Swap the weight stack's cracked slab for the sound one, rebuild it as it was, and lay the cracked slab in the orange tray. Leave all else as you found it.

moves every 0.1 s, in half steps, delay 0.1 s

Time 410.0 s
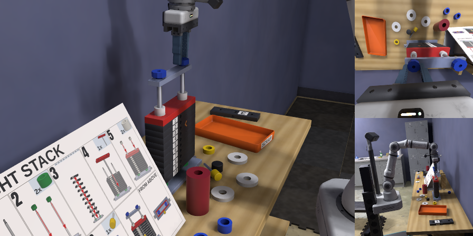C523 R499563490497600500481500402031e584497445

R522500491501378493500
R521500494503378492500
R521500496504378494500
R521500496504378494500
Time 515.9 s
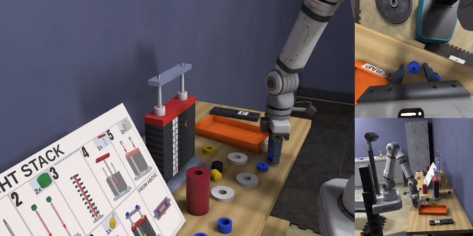C523 R567635500499600500498500400050e594497457

R483398493500514500500
R469400489500526500500
R459416485498536501500
R452430484498540501500
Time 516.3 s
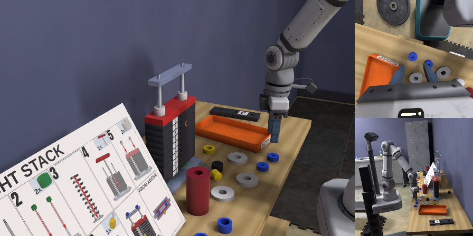C523 R562616499500600501485501401050e602493442

R451440483498540501500
R451444483500540500500
R451446483500542500500
R452446482500542500500
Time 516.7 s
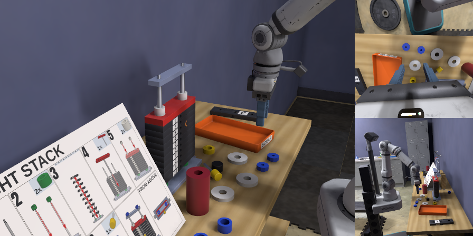C523 R553604495500600501459501409050e604493437

R452448482498540501500
R451446483498540501500
R451446483498542501500
R451446483500542500500
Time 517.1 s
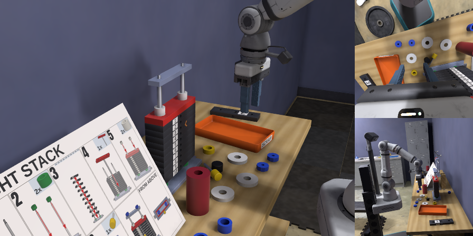C523 R543593491500600500435500424050e605493435

R452448482500540500500
R452448482500540500500
R451448483498540501500
R451448483499542503500
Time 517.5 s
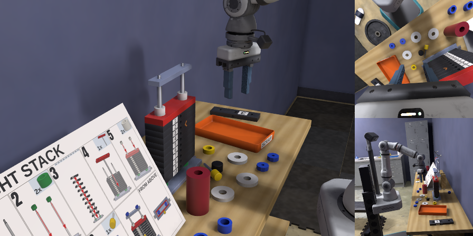C523 R533582488500600501416501446050e604493435

R452448484501542502500
R451446483500540500500
R451446483500540500500
R451448483498540501500
